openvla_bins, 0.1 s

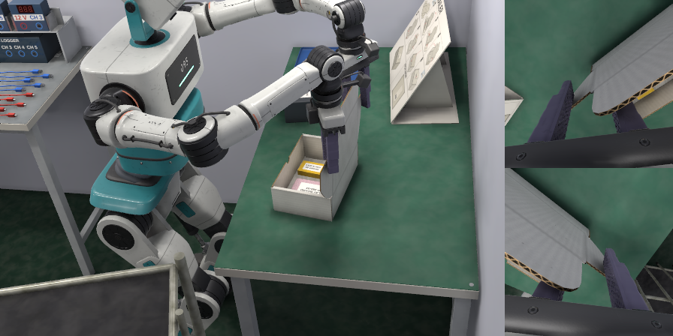R 181 -16 1497, 12 78 62, 12 61 -78, 43. L 270 -156 1657, 18 79 59, -79 47 -40, 45. Base. Camera 1118, -12 -78 -61

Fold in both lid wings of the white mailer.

124 130 127 131 139 135 69 127 125 131 126 116 123 69 128 128 128
